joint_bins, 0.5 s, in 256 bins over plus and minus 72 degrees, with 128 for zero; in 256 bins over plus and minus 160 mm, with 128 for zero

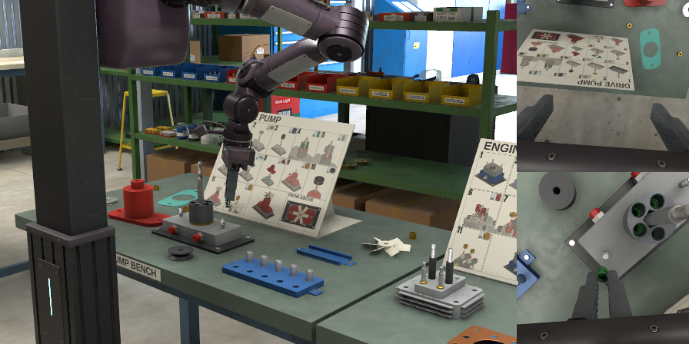R joints 64 36 -109 113 -62 -25 -160, 269 -90 124, -11 9 -99, 61 79 0, 10. L joints 140 15 -124 87 -76 49 154, 504 90 550, 0 0 -100, 0 100 0, 110. Torso joints 921. Base. Camera -908 -1270 574, 71 66 -23, 68 -74 -1

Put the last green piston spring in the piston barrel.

136 93 126 107 121 141 117 1 128 128 128 128 128 128 128 255 128 128 128 128
